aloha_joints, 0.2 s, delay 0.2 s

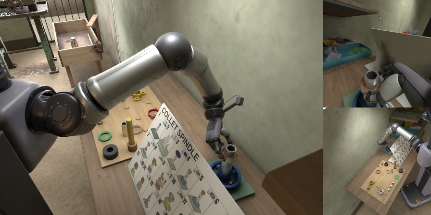R joints 139 48 -24 86 120 82 31, 225 -559 152, -31 -60 -74, -89 47 -1, 31, tips 13 9 105, 12 68 105, 6 37 53, -9 36 47. Torso joints 844. Base. Camera -295 -461 730, 76 17 -62, 21 -98 -1
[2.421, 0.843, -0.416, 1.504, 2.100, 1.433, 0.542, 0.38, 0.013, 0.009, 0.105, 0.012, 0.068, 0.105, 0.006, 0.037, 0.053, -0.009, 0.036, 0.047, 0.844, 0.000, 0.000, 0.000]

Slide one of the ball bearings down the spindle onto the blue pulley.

[2.117, 0.919, -0.224, 1.383, 2.086, 1.349, 0.595, 0.20, 0.015, 0.039, 0.097, 0.016, 0.039, 0.098, 0.006, 0.037, 0.053, -0.009, 0.037, 0.047, 0.844, 0.000, 0.000, 0.000]
